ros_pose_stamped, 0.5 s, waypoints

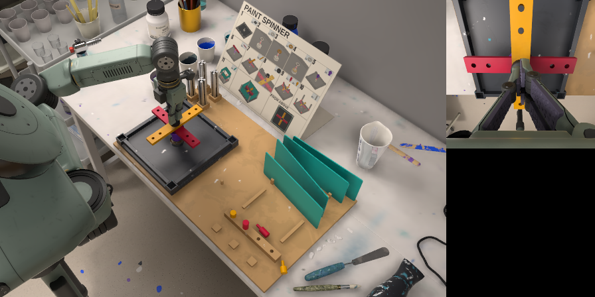R 598 180 147, 0 0 -100, 8 -100 0, 0. Camera 146 -634 1195, 37 48 -80, 78 -62 -1
pose: {position: {x: 0.5981, y: 0.1795, z: 0.1475}, orientation: {x: -0.999, y: -0.040, z: -0.001, w: 0.001}}
gripper: {position: 0.0000}

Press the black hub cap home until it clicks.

pose: {position: {x: 0.5980, y: 0.1801, z: 0.1287}, orientation: {x: -0.999, y: -0.040, z: -0.001, w: 0.000}}
